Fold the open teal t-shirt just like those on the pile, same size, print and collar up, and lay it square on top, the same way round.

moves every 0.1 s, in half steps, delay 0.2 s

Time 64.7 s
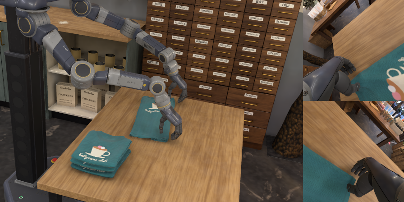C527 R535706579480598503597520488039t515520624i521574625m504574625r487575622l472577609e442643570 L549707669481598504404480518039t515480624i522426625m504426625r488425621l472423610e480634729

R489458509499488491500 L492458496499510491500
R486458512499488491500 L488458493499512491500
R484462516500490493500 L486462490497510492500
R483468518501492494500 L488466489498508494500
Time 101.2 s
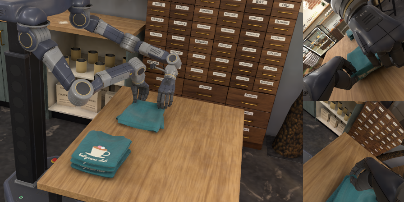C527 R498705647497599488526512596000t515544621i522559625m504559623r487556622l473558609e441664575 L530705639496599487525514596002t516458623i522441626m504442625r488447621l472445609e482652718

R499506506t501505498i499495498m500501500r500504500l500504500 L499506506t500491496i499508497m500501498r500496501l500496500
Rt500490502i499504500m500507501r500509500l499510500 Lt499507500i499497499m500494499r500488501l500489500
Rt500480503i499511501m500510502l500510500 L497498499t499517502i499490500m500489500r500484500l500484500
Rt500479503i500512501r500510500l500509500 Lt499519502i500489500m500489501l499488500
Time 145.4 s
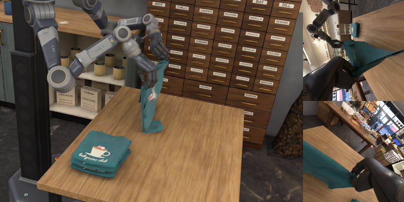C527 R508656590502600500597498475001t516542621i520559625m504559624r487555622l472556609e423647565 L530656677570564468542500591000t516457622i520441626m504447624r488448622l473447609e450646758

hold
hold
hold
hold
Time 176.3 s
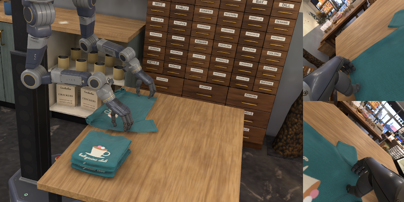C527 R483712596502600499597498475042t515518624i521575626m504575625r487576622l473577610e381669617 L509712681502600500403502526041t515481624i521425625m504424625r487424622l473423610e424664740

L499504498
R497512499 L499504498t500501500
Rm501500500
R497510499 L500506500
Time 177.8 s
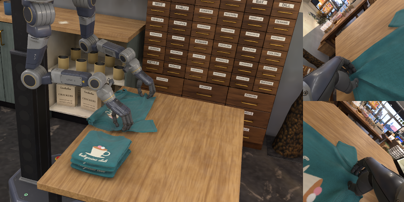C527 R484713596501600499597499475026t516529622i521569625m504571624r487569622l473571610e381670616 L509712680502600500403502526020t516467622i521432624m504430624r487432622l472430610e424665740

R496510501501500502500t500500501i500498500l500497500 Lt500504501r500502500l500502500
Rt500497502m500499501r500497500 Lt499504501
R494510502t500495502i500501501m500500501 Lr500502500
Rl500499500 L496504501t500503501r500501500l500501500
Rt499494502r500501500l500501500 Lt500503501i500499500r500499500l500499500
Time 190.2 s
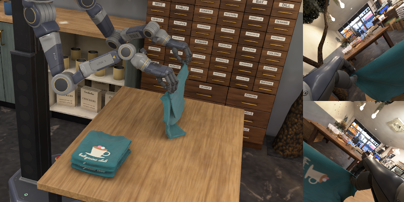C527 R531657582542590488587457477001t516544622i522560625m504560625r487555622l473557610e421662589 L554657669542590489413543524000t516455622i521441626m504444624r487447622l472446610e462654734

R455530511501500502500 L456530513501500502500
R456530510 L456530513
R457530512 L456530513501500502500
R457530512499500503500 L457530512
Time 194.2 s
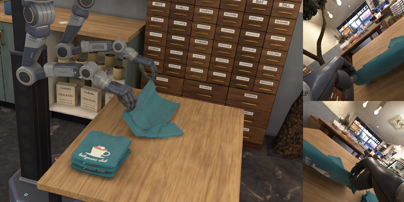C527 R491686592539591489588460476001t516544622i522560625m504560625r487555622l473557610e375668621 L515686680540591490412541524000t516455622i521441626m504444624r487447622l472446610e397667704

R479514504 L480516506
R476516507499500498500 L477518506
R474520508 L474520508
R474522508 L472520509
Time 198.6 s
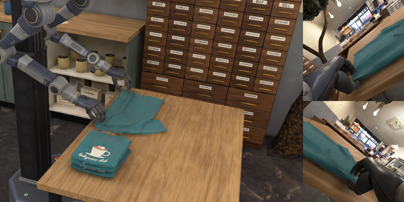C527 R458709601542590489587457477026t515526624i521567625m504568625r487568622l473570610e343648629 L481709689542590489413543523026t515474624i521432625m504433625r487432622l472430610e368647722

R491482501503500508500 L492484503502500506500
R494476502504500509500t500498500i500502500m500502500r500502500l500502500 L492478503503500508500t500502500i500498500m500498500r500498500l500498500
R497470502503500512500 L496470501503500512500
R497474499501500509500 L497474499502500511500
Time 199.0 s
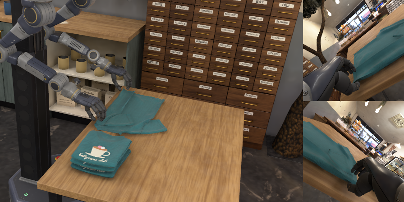C527 R456707601537592490589461476033t515523624i521571625m504571625r487572622l473574610e343647632 L479707690538592490411539524033t515477624i521429625m504429625r487428622l472426610e366646718

R497488499501500504500 L500488500
Le501502516
R503490501501500502500t500499500i500501500m500501500r500501500l500501500 L503488501499500503500t500502500i500499500m500499500r500499500l500499500
R507472500503500508500 L506470498503500508500
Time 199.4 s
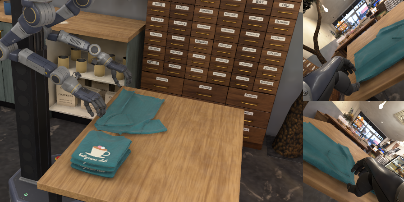C527 R455702602531595491591468476035t515522624i521572625m504572625r487573622l473575610e343646635 L478702690532595492409533525035t515478624i521428625m504427625r487427622l472425610e364645711

R513460498503500512500t500498500i500502500m500502500r500502500l500502500 L511460495503500512500t500502500i500498500m500498500r500498500l500498500
R517460493504500514500 L516460494504500514500m500499500e525526476
R522462493505500511500t500498500i500502500m500502500r500502500l500502500 L521462496503500512500t500502500i500498500m500498500r500498500l500498500e534534489
R524466493504500509500 L526466495502500511500
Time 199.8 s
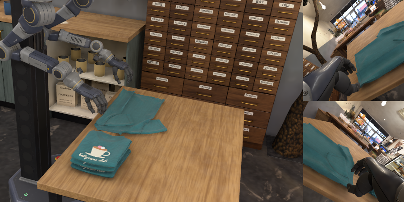C527 R456697602526596492593473475038t515521624i521574625m504573625r487574622l472576610e347648638 L480697689526596493407527525038t515480624i521427625m504426625r487426622l472424610e366647708

R518476495502500506500 L520476494502500506500
R508490497 L508490497
L500498500
R498500501
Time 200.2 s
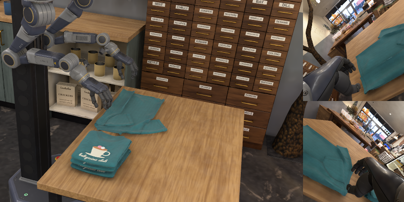C527 R461690600519598495595480475041t514519624i521575625m504575625r487576622l472578610e355655636 L484690688519598495405519525042t514481624i521425625m504424626r487424622l472422610e374654705

hold
R506498501499498503500t501505500i500495500m500496500r500495500l500497500 L503500498t501495500i500505500m500505500r500505500l500503500
R517496501499496503500 L513498494499500503500
R525494498501494502500i500495500m500496500r500495500 L521496491t500495500i500505500m500506500r500505500l500504500
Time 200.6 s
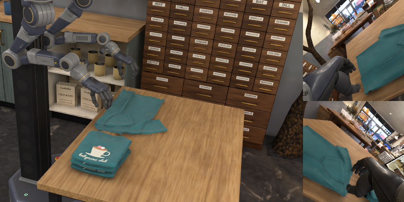C527 R461690600519598495595480475041t514519624i521575625m504575625r487576622l472578610e355655636 L484690688519598495405520525042t514482624i521425625m504424626r487424622l472422610e374654705

R532494498501492502500i500499500m501500500l500496500 L523496492502500503500t500499500i500501500m500501500r500503500l501504500
R538494499499492503500t500508498i500496499m500498499 L527496489502500503500t501492499i499504499m500502499
R542494501501492504500t500501500i500499500m500499500 L530496487501500504500t500499500i500501500
R544494502501490504500t500507499i500495499m500498500 L532498486501500504500t500493498i500504499m500503499
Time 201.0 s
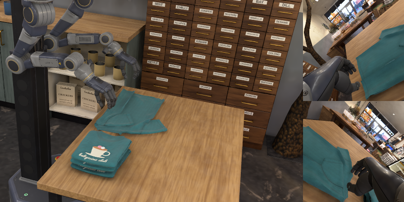C527 R466689600517598496596482479032t515524624i521570625m504571625r487570622l472574610e361660632 L488689687517598496405518526031t515476624i521430625m504430626r487430622l472427610e380658705

R549496501501488504500t500498501i500501501m500501501 L534498487502500503500t499500500i500500501m500501500
R553496501501488504500t500505499i500497500m500499500 L538498484501500504500t500503501i500499501m500499501
R554496502501488504500t500495501i500503500m500499500 L539498483501500504500m500499501
R558500504501486504500i500502500m500499500 L541498482502500506500i500499500
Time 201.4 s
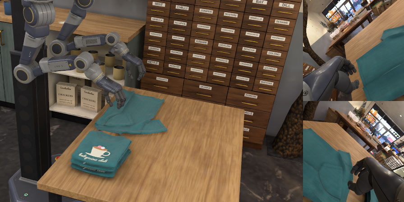C527 R477688600514599497598486486024t515529623i521567625m504570625r487570622l472572610e373667622 L496689684514599497404514526023t515471623i521433625m504432624r487431622l473428610e391664707

R561502505501486504500 L543500481502500506500t500501500
R562504507501486504500 L544506480501500504500
R563508508501486504500 L544510480501500504500
R563512508501488504500 L544514480501500504500
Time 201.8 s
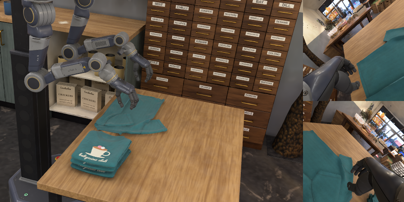C527 R490688601510600498599490496029t515525624i521569625m504569625r487570622l472572610e389671610 L505689680509600498404509526029t515475624i521431626m504431625r487431622l473428610e407669710

R563514511501488504500 L543516478502500503500
R562516509501488504500 L542520480502500503500
R559518509499490503500 L541522482499500503500
R555520507501492502500 L537522483499500503500
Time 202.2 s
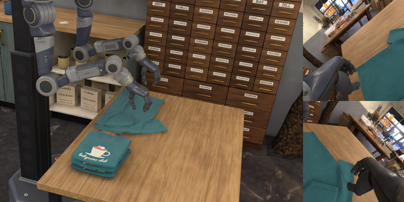C527 R504691603505600499600495507030t515524624i521569625m504569625r487570622l472572610e404669600 L516692675505600499404505526029t515475624i521431626m504431625r487431622l473428610e422671713

R550520507501492502500 L533522485
R547524505501492502500e545478477 L532524486501500502500
R545528503500494500500 L527528487
R539532501500496500500 L522530490
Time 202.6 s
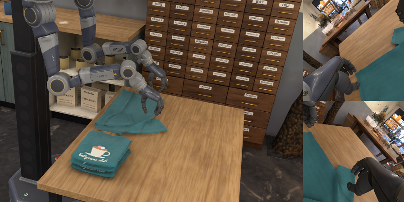C527 R517696605502600500599498514030t515524624i521569625m504569625r487570622l472572610e416665594 L525698672503600499403503526029t515475624i521431626m504431625r487431622l473428610e432670714

R528534503 L517528493500500500500
R520532501 L511526495
R513528501 L506526498
R508528502 L502524499
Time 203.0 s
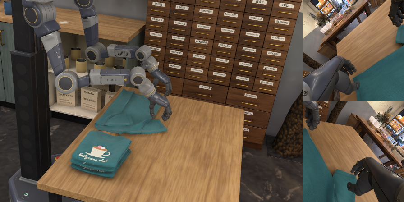C527 R526703606501600500598499518030t515524624i521569625m504569625r487570622l472572610e424661592 L530704669501600500403501526029t515475624i521431626m504431625r487431622l473428610e437669714

R506526501 L500520500
R500518500 L498514501
R498506501 L498506501
hold
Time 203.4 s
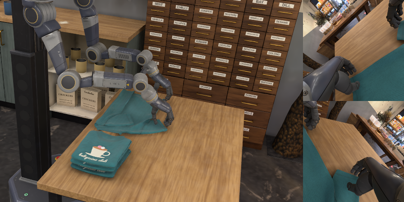C527 R529710606501600500598499518030t515524624i521569625m504569625r487570622l472572610e426660592 L532710669502600500403501526029t515475624i521431626m504431625r487431622l473428610e438669714

hold
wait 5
R497500499 L497500499
R497504499 L496502501
R498508501 L494502502
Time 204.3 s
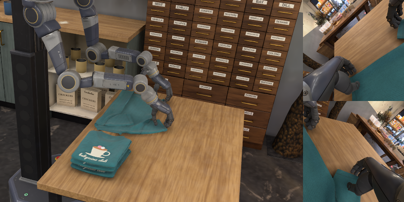C527 R529711606501600500598499518030t515524624i521569625m504569625r487570622l472572610e426661593 L532711669502600500403502526029t515475624i521431626m504431625r487431622l473428610e437669714

R498510501
R498510501 L498500501
R497512499 L500502500
R497516499t500501500
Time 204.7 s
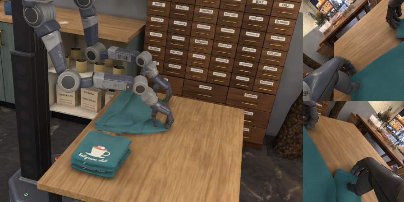C527 R529712606501600500598499517030t515524624i521569625m504569625r487570622l472572610e426661593 L531711669502600500403502526029t515475624i521431626m504431625r487431622l473428610e437669714

L500502500
R496514501t500502500 L500504500
L500504500
R496512501 L500502500
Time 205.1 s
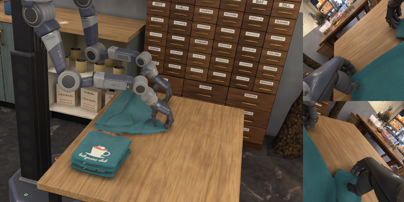C527 R529712606501600500598499517031t515523624i521569625m504569625r487570622l472572610e426660593 L531712669502600500403502526029t515475624i521431626m504431625r487431622l473428610e437669714

Rt500503500 L499504498
hold
L498504501t500499500
hold
Rt501503500
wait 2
R496510498t501504500i500498500r500494500l500495500 Lt500497500i500502500m500501500r500506500l500507500
R494510499t501510498i500495499m500498499 L498506501t501493499i500505499m500502499r500507500
R494512499t501517496i500491498m500495499l500495499 L496506501t500499500i500502500m500501500r500504500l500504499
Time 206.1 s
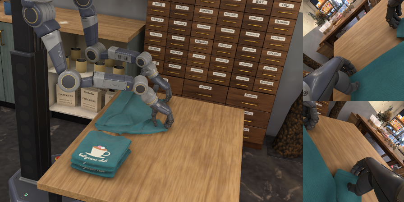C527 R529712606501600500598499517030t515524624i521569625m504569625r487570622l472572610e426660593 L531712669502600500403502526029t515476624i521431626m504431625r487431622l473428610e437669714

Rt502521494i499490497m500494498r500498500 L496504501t501493498i500504499m500503499r500503500l500503499
R496510501m500495499r500498500l500498500 L496504501t502487497i500507498m500504499l500502500
R493508500i500495499m500496500r500497500l500498500 Lt502481494i500510497m500506498
R490508499t500505499l500497500 L494502502r500501500l500501500
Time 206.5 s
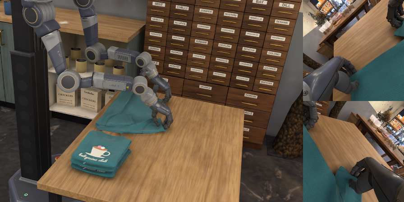C527 R529713606501600500598499517009t516539621i521561623m504565623r487564622l472565609e426661593 L531712669502600500403502526023t515472624i521435625m504433625r487437622l473435609e437669714

Ri500495499m500498501r500498500 L494502502t501490497i499505499m500504499r500502500l500502500
R490510499t501506499i500494499m500498501r500498500l500497500 L496502501i499505499m500503500r500503500l500503500
R490512499m500497500r500497500 L496502501m500503500
Rt500504499r500497500l500497500 L497504502t501493498i500507498m500503500r500503500l500503500
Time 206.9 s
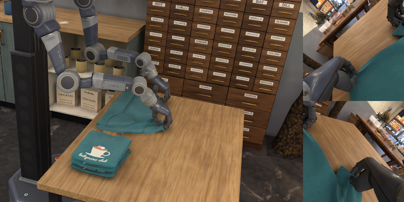C527 R529713606502600500598498517001t516544620i521559623m504561623r487561622l472563609e425661593 L530713669502600500403502526001t516457620i521442623m504439623r487439622l473437609e435669714

Rt500501500i500495499m500498501r500497500l501497500 Lt501495499i500506499
Rt499498501i500496500m500500501 Lt500497499r500502500l500502500
Rt499496502i500498500 Lt500499500i500504499m500501500r500502500l500502500
Rt499495502r500499500l500499500 Lt499502501i500503499r500502500l500502500
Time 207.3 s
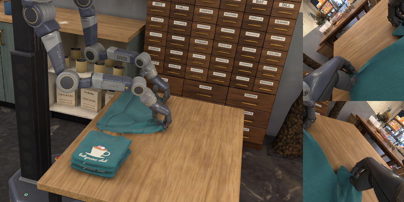C527 R529713606503600500598497517000t517544621i521559624m504559623r487557622l472559609e424661593 L530713669502600500403502526000t516457621i521442624m504441624r487442622l472441609e435669714

Rt499495502r500498500l500499500 Lt499504502i500501500m500500501
Rt499494502i500499500m500501501 Lt499505502
Rl500499500 Lr500501500
Rt499493502 Lt500505501l500501500
Ri499500500 Li500500501
Lt500505502i500499501
L496506501m500499500
Rt500494502 Lr500501500
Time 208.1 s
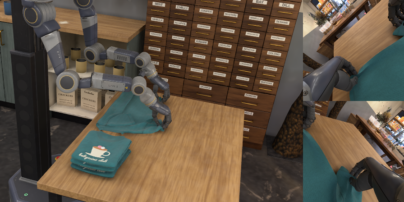C527 R529713606503600500598497517003t515541622i521559625m504559624r487555622l473557609e424661593 L530713669502600500403502526004t516461622i521443625m504442625r487446622l472444609e435669714

Ri501500500 Li500499500m500500501
Rt500499501i500498500m500500501 Lt500498500i500502499m500502500
Rt501506498i500494498m500498500 Lt501492498i500506498m500504499l500501500
Rt501512495i500491497m500496499 Lt501486495i500509497m500505498
Rt502512495i500491497m500496499r500499500l500499500 Lt501486495i499509497m500505498r500501500l500501500
Li499509497l500501500
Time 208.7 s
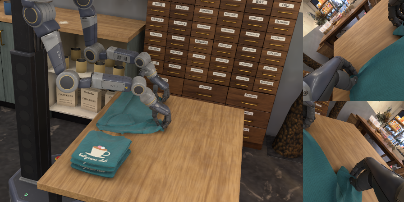C527 R528713606502600500598498517000t516542622i521557624m504558624r487554622l473557609e425661593 L530713669502600500403502526000t516459622i521444625m504443625r487446622l472445609e435669714

Lr500502500
Rm500497499l500499500 Li500510497m501504499l500501500
Rt501512495i499491497 Lt502486494
Ll500501500
Rr500499500 Lt501485494i499510496m500505498r500501500
hold
Ll501501500
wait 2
R491510501 L497504499
R491504501 L497502499
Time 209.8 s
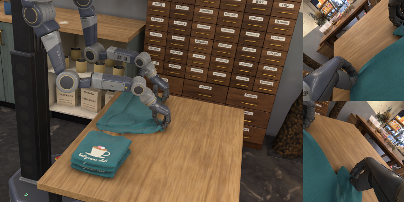C527 R528713606502600500598497517000t515543622i521556625m504556624r487553622l472555609e425661593 L530712669502600500403502526000t516459623i521445625m504445625r487449622l473448609e435669714

R491496501499502503500 L496500501498500501500i499511496
R491490501 L496498501
R493482500499504498500 L497496502499500498500
R493478500501504497500 L495492503499500496500
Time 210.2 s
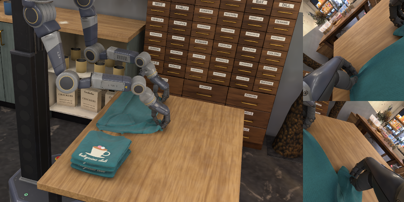C527 R527712606501600500599499517000t515543622i521557625m504556624r487553622l472555609e424662593 L530712669501600499403502526000t516459623i521444625m504445625r487449622l473448609e435669714

R491478501501504497500 L494492502499500496500
R491476501499506496500 L496492501499500496500
R491474501499506496500 L496490501499500496500
R488472503501506494500 L496490501498500494500
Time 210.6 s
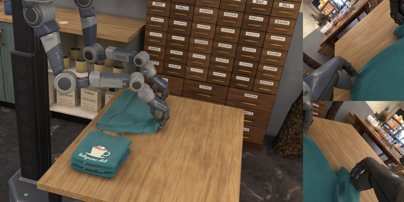C527 R526708606503600500599497513000t515543622i521557625m504556624r487553622l472555609e422663594 L529711670504600499403504526000t516459623i521445625m504446625r487449622l473448609e433669714

R483470504501508494500 L495490503498500494500
R479468504500510493500 L491488504498500494500
R473468506501512490500 L488490503497500492500
R468470507501514490500 L489490505496500491500
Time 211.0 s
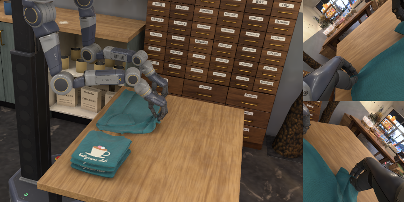C527 R523701607508600500599492508000t515543622i521557625m504556624r487553622l472555609e418665595 L528709670508600498404508526000t516459623i521444625m504446625r487449622l473448609e430670714

R467474508499514491500 L487490506498500489500
R463476510498514489500 L486490504497500488500
R459480511499514488500 L485492503497500488500
R456482510498514487500 L483494507497500488500r500501500
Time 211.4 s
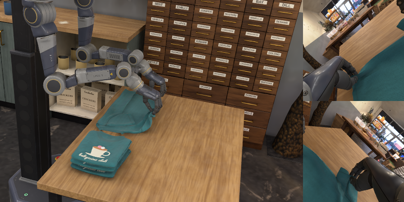C527 R517695608516599499599484497000t515543622i521557625m504556624r487553622l472555609e409668599 L526707671516599496405516526000t516459623i521444625m504446625r487449622l473448609e424670713

R453486512498514487500 L483494507496500486500
R451488513498514487500 L482494505496500486500
R451494513497514488500 L482496505497500488500
R453502512497514488500 L483500507497500488500
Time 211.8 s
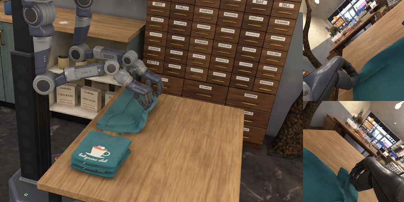C527 R507691610525597496596474486000t515543622i521557625m504556624r487553622l472555609e396670605 L523705672526596493407527525000t516459623i521444625m504446625r487450622l473448609e415670712

R452510510497514488500 L483502507497500488500
R452514510496514491500 L483502507498500489500
R456516513496512491500 L484502506498500489500
R459518511496510491500 L484502506496500491500
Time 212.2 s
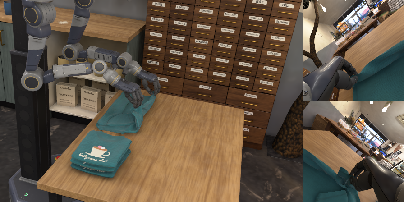C527 R497692612534594490591465477000t515543622i521557625m504556624r487553622l472555609e381670612 L520705673534593491410536524000t516458623i521444625m504446625r487450622l473448609e406669711

R463520510497510492500 L486502504497500492500
R469520508497510492500 L488502503499500491500
R473520506497508492500 L488504503498500494500
R473520506497508495500 L491504504498500494500
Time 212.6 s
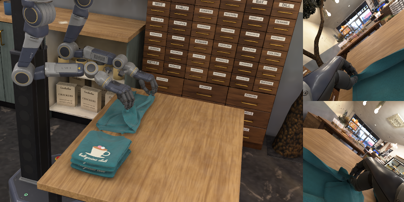C527 R489696614539591485586458470000t515543622i521557625m504556624r487553622l472555609e369667617 L517705674541591489412542523000t516458623i521444626m504445625r487450622l473448609e400668710

R477518506497508495500e478488522 L491504504498500494500
R480518506498506494500 L492504503499500496500
R482518505499504496500 L494502502499500496500
R485516503498504497500 L492504503498500497500
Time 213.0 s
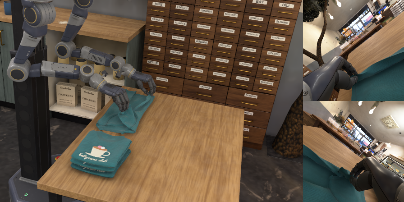C527 R484700616542589481582454466000t515543622i521557625m504556624r487553622l472555609e363664621 L515707675545589488414547523000t516458623i521444626m504445625r487450622l473448609e397666710

R488514503 L494504502498500497500
R491510504499502498500 L496502501
R494506502
hold
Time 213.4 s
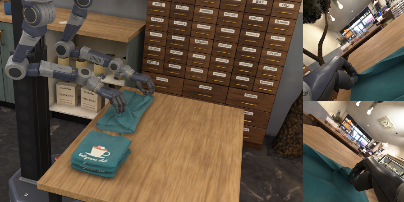C527 R481704616544587479580452465000t515543622i521557625m504556624r487553622l472555609e360662622 L515707675547587487416549523000t516458623i521444626m504445625r487450622l473448609e395666710

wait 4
R499500498
hold
hold
L497500499
hold
R497500499500502500500
R494502502499502496500 L496502501499500496500
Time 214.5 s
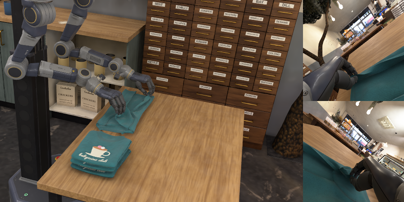C527 R481704616544587479580451464000t515543622i521557625m504556624r487553622l472555609e360662622 L514707675547587487416549522000t516458623i521444626m504445625r487450622l473448609e395666710

R491506504500502493500 L493504500498500494500
R487510506498502494500 L490504499498500494500
R487510506497504495500 L490504499498498494500
R490508507498506497500 L492504498499500496500
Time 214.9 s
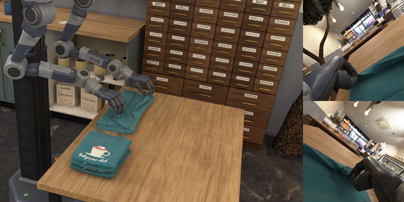C527 R480705617547586478578449463000t515543622i521557625m504556624r487553622l472555609e359662622 L514708675550586486417552522000t516458623i521444626m504445625r487450622l473448609e394665710

R492506506499504496500 L494502499499500496500
Rt502507498i500494498m500499500r500502500l500502500 L496502501t501490497i500508497m500502499r500497500l499498500
Rt501497501i500500499m500502501r500506500l500505500 Lt500501500i500501499m500498500r500492500l500494500
Rt500490502i500503500m500505501r500508500l500507500 Lt499508502i500496500m500495501l500493500
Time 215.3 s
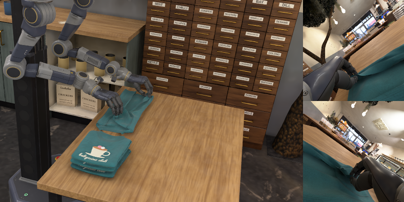C527 R478707618549584475575445462000t515543622i521557625m504556624r487553622l472555609e359661621 L512709675553584486419555521000t516458623i521444626m504445625r487450622l473448609e392665709

Rt500489503i500504501l500506500 Lt499509502m500495501r500492500l500494500
R498500501 Lt499508501i500496500m500496500l500495500
Rt500497501 Lt500503500m500499500
Ll500498500
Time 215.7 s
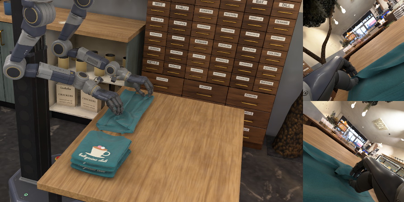C527 R478707618549584475575445462011t515534624i521560625m504560625r487560622l472562609e359661621 L512709675553584486419555521010t515465624i521441625m504440626r487441622l472440609e392665709

Rt500497499i500503499m500503500r500504500l500504500 Lt500503500i500496500m500496500r500496500l500495500
Rt500496500i500504500m500504500 L497498499
R497498499t500497500 Lt500503500
hold
Rt500498500i500502500m500502500r500503500l500503500 Lt500503500i500498500m500498500r500497500l500498500
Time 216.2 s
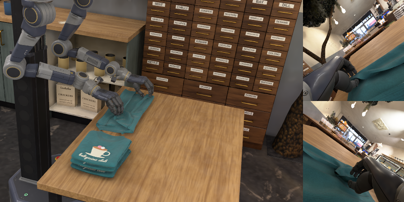C527 R478707618549584475575446462018t515530624i521563625m504563625r487564622l472566609e359661621 L512709675553584486419555521017t515469624i521437625m504437625r487436622l472434609e391664709

R496498501m500502500 L496498501l500498500
R491496504t500497500i500503500m500503500r500503500l500503500 L489496502t500503500i500497500m500497500r500497500l500497500
R484494506501498502500 L486494504501500502500
R482494505502498503500t500497500i500502500m500502500r500502500l500502500 L482492505501500504500t501502500i500498500m500498500r500498500l500498500
